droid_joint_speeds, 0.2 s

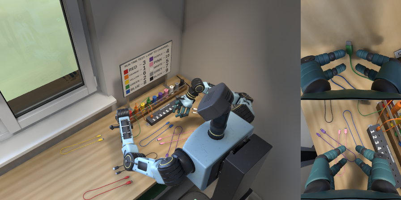R joints 31 55 -27 129 80 -87 74, 410 -144 165, 16 47 -87, 94 -33 0, 21, tips 18 -19 131, 19 19 131, -19 18 131, -19 -19 131. L joints 48 11 -37 65 34 -101 172, 565 146 12, 0 0 -100, 82 -57 -1, 20, tips 19 18 109, 19 -18 109, -19 -18 109, -19 18 109. Torso joints 677. Base. Camera -286 624 1294, 56 -44 -70, -64 -77 -2

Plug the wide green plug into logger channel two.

[0.00, 0.00, 0.00, 0.00, 0.00, 0.00, 0.00, 0.81, 0.000, 0.000, 0.000, 0.000, 0.000, 0.000, 0.000, 0.000, 0.000, 0.000, 0.000, 0.000, -0.07, -0.06, 0.06, -0.09, -0.12, 0.10, -0.05, 0.82, 0.000, 0.000, 0.000, 0.000, 0.000, 0.000, 0.000, 0.000, 0.000, 0.000, 0.000, 0.000, -0.001, 0.000, 0.000, 0.00]
